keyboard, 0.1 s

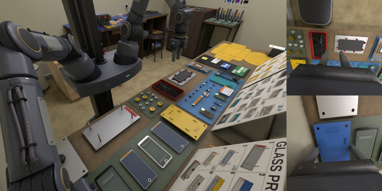R -172 500 71, 0 100 0, 71 0 71, 104. L 201 361 763, 0 100 0, 72 0 69, 35. Base. Camera 533, 1 65 76, 100 -1 0

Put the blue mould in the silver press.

R> d1 r14 w7 q2 x10
